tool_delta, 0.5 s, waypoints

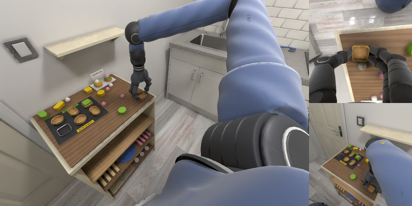R -84 526 601, 0 100 1, -72 1 -69, 48, tips 0 -36 177, 15 34 178, -15 34 179. Base. Camera 563, 0 71 70, 100 0 0

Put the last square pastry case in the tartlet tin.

R499505487500500498483t500512497i500491498m500491498 B500500500
